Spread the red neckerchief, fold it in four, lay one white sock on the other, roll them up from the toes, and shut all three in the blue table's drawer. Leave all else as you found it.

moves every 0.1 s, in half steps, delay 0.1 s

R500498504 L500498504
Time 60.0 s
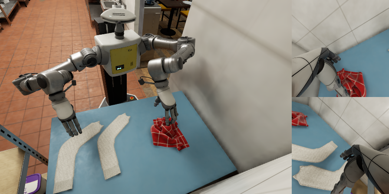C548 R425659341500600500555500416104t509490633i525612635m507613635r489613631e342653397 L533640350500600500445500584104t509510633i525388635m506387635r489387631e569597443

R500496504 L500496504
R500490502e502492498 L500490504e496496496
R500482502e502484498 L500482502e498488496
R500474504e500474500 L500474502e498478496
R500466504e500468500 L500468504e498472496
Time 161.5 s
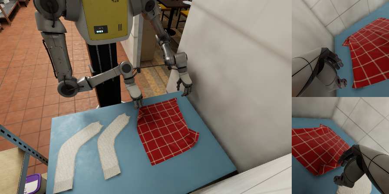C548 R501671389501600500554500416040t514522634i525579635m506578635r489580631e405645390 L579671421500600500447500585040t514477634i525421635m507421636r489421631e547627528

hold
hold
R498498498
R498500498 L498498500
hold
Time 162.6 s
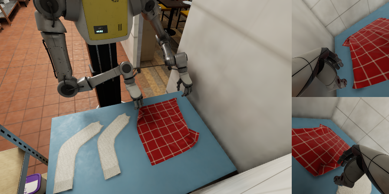C548 R502672389501600498555497417044t514521634i525581635m506581635r489582631e404645389 L580671417501600498446503584044t514479634i525419635m507419636r489419631e547630523

R508506499489484491500 L524498414485502489500
R508506501487484491500m500501500 L528498408483500489500
R508504501487484489500e486490475 L530498406483500489500
R510504501489484489500 L530498406481500489500
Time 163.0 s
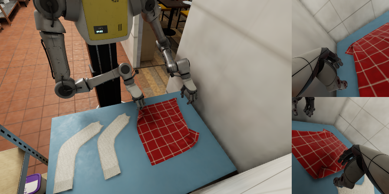C548 R505673388509599489565486425050t513518634i525584635m506584635r489584631e402643386 L588671396508599487447516583049t513482634i525416635m507416636r489416631e548636509

R512506501489482489500 L530500408481500487500
R516508503487480485500 L530504412481498487500
R522508500485480479500 L528506416479498485500
R526510500484478477500 L530508420479498485500
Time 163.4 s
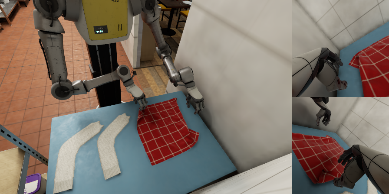C548 R509674388518597483571475435050t513518634i525584635m506584635r489584631e399641382 L594672380515596476448528581050t513482634i525416635m507416636r489416631e546640493

R528510502484478477500 L531512422479498485500
R528510502484478477500 L533512424479496485500
R528512502484478475500e494488478 L533514424479496485500
R526514500486478477500e498488476 L529516428479496485500
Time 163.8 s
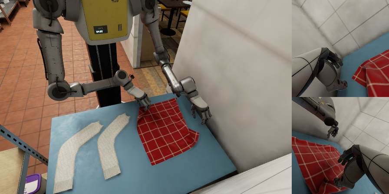C548 R516676388536590476575457450050t513518634i525584635m506584635r489584631e397640378 L601674362524590463450544575050t513482634i525416635m507416636r489416631e540644477

R524518500489478481500 L523522434483498487500
R522526498493482488500 L511532451489498491500
R518532499498486494500 L502538470
R510520501502492498500 L495528488
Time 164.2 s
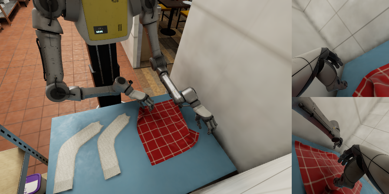C548 R522682388549584476576445465050t513518634i525584635m506584635r489584631e398639376 L606681349531584455453554569050t513482634i525416635m507416636r489416631e532645462

R502506502502496500500
hold
hold
hold
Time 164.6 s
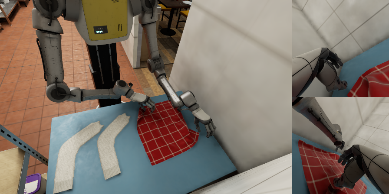C548 R522683388550584477577446466050t513518634i525584635m506584635r489584631e399638375 L606682349531584455453555569050t513482634i525416635m507416636r489416631e530645460

hold
R498498498503498510500
R496498496508496522500 L498500502
R496498496510496529500
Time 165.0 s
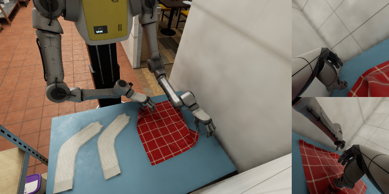C548 R522683387542589481582454465050t513518634i525584635m506584635r489584631e400637373 L606683349532584455453555569050t513482634i525416635m507416636r489416631e530645460

R496500498510494533500 L500502500
R496498498512494535500e542462447 L500500500
R494498498512494535500 L498500500
R494500496512494535500 L498500502
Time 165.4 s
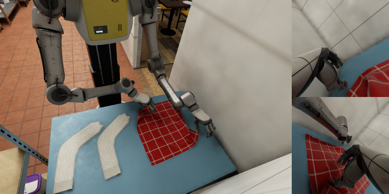C548 R521684387523597489591475466050t513518634i525584635m506584635r489584631e407630364 L606683349532584455453555569050t513482634i525416635m507416636r489416631e530645460

R496500498512494535500 L498500502
R496500498512494535500 L498500502
R496500496510494535500 L498500502
R496500496510494535500e558452464 L498502502
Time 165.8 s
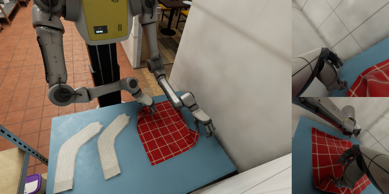C548 R519685386498600498595501469050t513518634i525584635m506584635r489584631e417623356 L606684349532584455453555569050t513482634i525416635m507416636r489416631e530645460

R496500498512494535500
R496502498512494535500 L498500502
R498504498512494533500 L498500502
R498504498510496527500 L498502502
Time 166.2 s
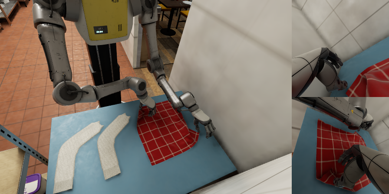C548 R517686386474596506593527474050t513518634i525584635m506584635r489584631e428614352 L606685349532584455453555569050t513482634i525416635m507416636r489416631e529645459

R496504498508498522500 L498504500
R492514501505498514500 L496514500
R488524501 L496524500
R486530501 L496528500
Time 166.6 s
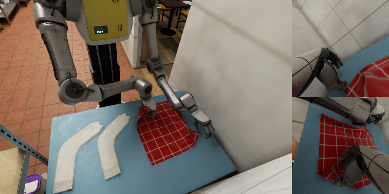C548 R516690386463593509590538477050t513518634i525584635m506584635r489584631e432613352 L606689349532584455453555569050t513482634i525416635m507416636r489416631e528645457

R488526501 L498522500
R492516503 L498512502
hold
L498500502
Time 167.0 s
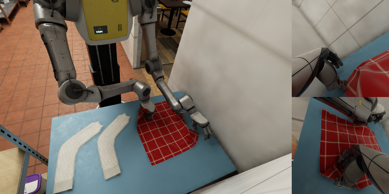C548 R515692386464593509590537477050t513518634i525583635m506584635r489584631e431614353 L606691349531584455453555569047t514480634i525416635m507416636r489416631e527645455

Lt499503501
hold
L502500500t499504501
L512500493
Ri500502501 L525500488t499505500
L533500484500498500500
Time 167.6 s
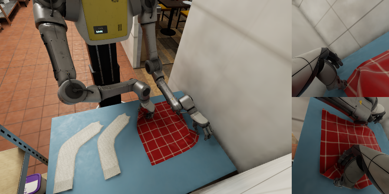C548 R515692387464593509590537477050t513518634i525583635m506584635r489584631e431615353 L608691347531584455453555569048t513481634i525416635m507416636r489416631e529644453

Ri499502501 L535502482t499505500
L533502480500498500500
L533500478
Ri500503500 L530500474500496500500t499505500
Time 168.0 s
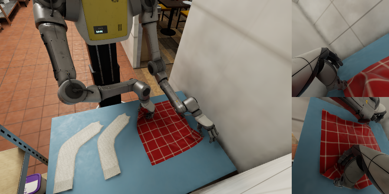C548 R515692387464593509590537477049t513518634i524582636m506584635r489584631e431614353 L614691344532584456452554569049t513481634i525416635m507416636r489416631e533639445

L528502474t499505500
L522502474
Ri501504500 L517502479500498498500
hold
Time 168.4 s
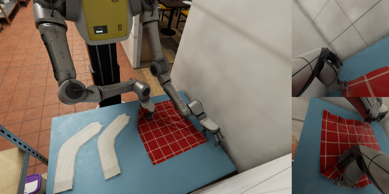C548 R515692387464593509590537477049t513518634i524583636m506584635r489584631e431615353 L620691338532584456450554568050t513482634i525416635m507416636r489416631e536633435

L500502496
hold
L500502504t499504501
R496500500i500504500
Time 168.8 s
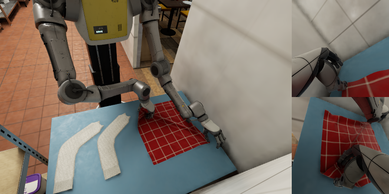C548 R515692387464593509590537477050t513518634i525583635m506584635r489584631e431615353 L620691337533584456451554568050t513483634i525416635m507416636r489416631e536633433

R482500505
R469500510e479500493
R455500515500502500500e469504492
R449502520e466508494 Lt499503500
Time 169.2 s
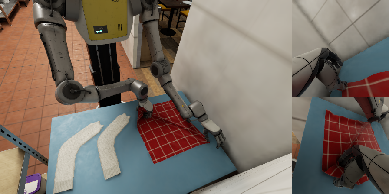C548 R510692388464593509590537477052t513518634i525587635m506584635r489584631e427615352 L620691337533584457450554568050t513483634i525416635m507416636r489416631e536632433

R447502520500502502500i500499500e462510495
R447502520500502502500i501497500e464510497
R445502520500504502500i501496500e462508499
R445504522i500494500
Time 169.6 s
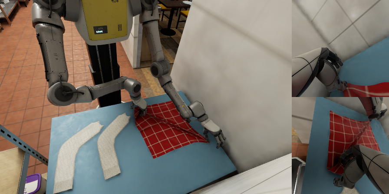C548 R498692392465593510590536474051t513518634i526586635m506584635r489584631e418617351 L620691337533584457450554568050t513482634i525416635m507416636r489416631e536633433

R447502520500502502500
R449500520500502502500i500497500
R449498520500504502500
R451492519500504500500
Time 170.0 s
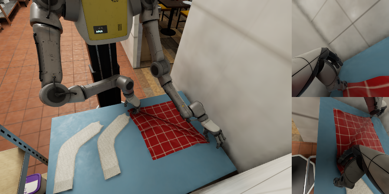C548 R489692396465593510589537473049t513518634i525582635m506584635r489584631e410619352 L620691337533584457450554568050t513482634i525416635m507416636r489416631e536632433

R457476521497508490500i500501500
R463458523493514482500
R469448522492518478500e449514512
R477452520493516480500
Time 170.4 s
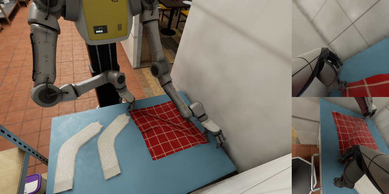C548 R481684400478597509589524462050t513518634i525583635m506584635r489584631e399622354 L620691337533584457451554568049t513482634i525416635m507416636r489416631e536632433

R489470511495510488500
hold
hold
hold
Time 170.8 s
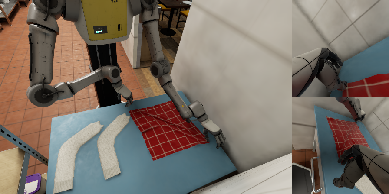C548 R481681401481598508589520459050t513518634i525583635m506584635r489584631e396623355 L620691337533584457451555568049t513482634i525416635m507416636r489416631e536633433

hold
hold
R500498504
hold
R500500502
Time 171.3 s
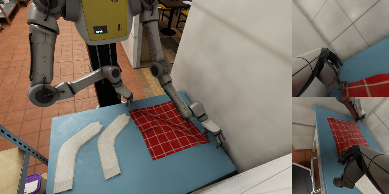C548 R481681401481598508589521459050t513518634i525583635m506584635r489584631e396623355 L620691337533584457451554568049t513482634i525416635m507416636r489416631e536633433

R500500500
hold
R504496496498500498500 L500496506
R517486479495506492500 L501476508500500502500
R531476458493512486500 L497450512502500504500
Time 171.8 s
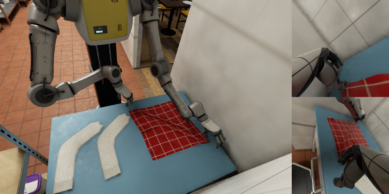C548 R481681400482598508589519459050t513518634i525583635m506584635r489584631e396623355 L620691337533584457450554568051t513483634i525416635m507416636r489416631e536634436

R542468439491516481500e497486488 L489432517504500504500t500499500
R549468428486516477500e499484486 L478434528504500504500t500497500e542516585
R553474420487516479500e505486486 L467450546504504504500e535518596
R552486414487516483500e509488487 L456472565504506504500e523520605
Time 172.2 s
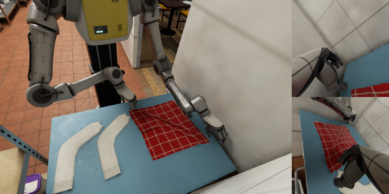C548 R493675385498600501585502447050t513518634i525583635m506584635r489584631e396621353 L617678343530586460449550570050t513483634i525416635m507416636r489416631e543639454

R552494410487514485500e513488487 L449486580502508502500
R552498410487512485500e515490489 L450492586502508502500
R552500410487512485500e518492493 L450496590502508502500
R552502410487514485500e520496497 L450496590502508502500
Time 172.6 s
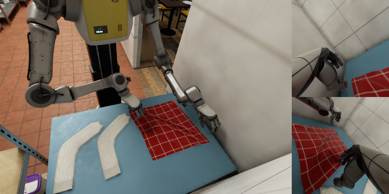C548 R503674368506600493580491441050t513518634i525583635m506584635r489584631e399618350 L608676357528588460451548573050t513483634i525416635m507416636r489416631e543643477

R552500410487514485500e524498498 L450498590502508502500
R552500410487514485500e528500500 L448498590504508504500
R552500408487512485500e530500502 L450496590
R552502410487512485500e534502504 L450496590502506502500
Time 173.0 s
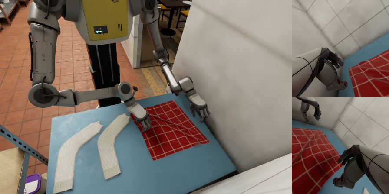C548 R516674347515597483572477434050t513518634i525583635m506584635r489584631e405618350 L596675378524589461454546576050t513482634i525416635m507416636r489416631e540642498

R550502410487514485500e538504505 L450498590502508502500
R552500410487514485500e545504509 L450496590504508502500
R552500410487512485500e549502511 L450496590502508502500
R550504414487512485500e553502514 L452500588502508502500
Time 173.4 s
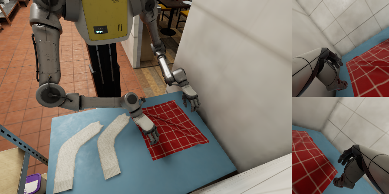C548 R526675330522594474564467431050t513518634i525583635m506584635r489584631e414618351 L587675394521590462457544579050t513483634i525416635m507416636r489416631e535638518

R544520419489512489500e558506520 L456516581502508502500
R537532427491512493500e560508524 L461532571502508500500
R526540444496508494500e554508524 L468540554500506500500
R516538465498506496500 L477538538500504500500
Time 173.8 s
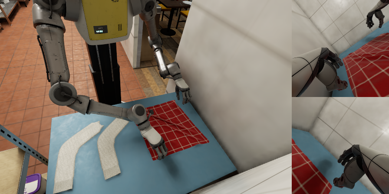C548 R536679313525591467556458428050t513518634i525583635m506584635r489584631e425619355 L578679409519590462461543582050t513483634i525416635m507416636r489416631e528634531

R505524482 L487522521
hold
hold
hold
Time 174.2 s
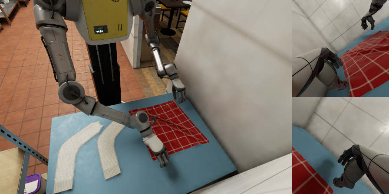C548 R537683310525590466554457427050t513518634i525583635m506584635r489584631e428620357 L576684413518591462462543582050t513483634i525416635m507416636r489416631e525634532

hold
hold
R496498502
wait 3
R498510502 L496510500
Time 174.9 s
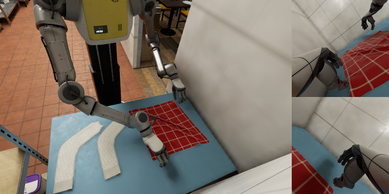C548 R537683310525590466554457427050t513518634i525583635m506584635r489584631e428620357 L576684413518591462462543582050t513483634i525416635m507416636r489416631e525634532

R498524502 L496524498
R498530504 L496530498
R498528502 L498530500
R498524504 L496526500
